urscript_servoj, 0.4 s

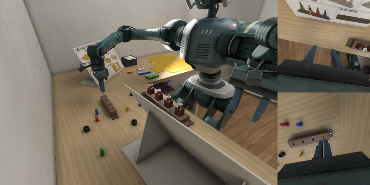R joints 95 35 -102 76 -83 82 -140, 556 -215 88, 0 0 -100, 0 -100 0, 5. L joints 93 91 -74 132 103 -104 42, 292 362 194, 1 0 -100, 0 -100 0, 47. Torso joints 362. Base. Camera 708 501 454, -41 -77 -49, -87 49 -4
servoj([1.6590, 0.6079, -1.7881, 1.3185, -1.4573, 1.4273, -2.4442]) # right
rq_move(242) # right
servoj([1.6200, 1.5967, -1.2857, 2.2958, 1.7892, -1.8151, 0.7300]) # left
rq_move(145) # left
set_torso([0.362])
set_base([0.000, 0.000, 0.0000])

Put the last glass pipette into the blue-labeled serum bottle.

servoj([1.7580, 0.6281, -1.7706, 1.3745, -1.4052, 1.5118, -2.4126]) # right
rq_move(254) # right
servoj([1.6182, 1.5985, -1.2874, 2.2981, 1.7869, -1.8119, 0.7298]) # left
set_torso([0.363])
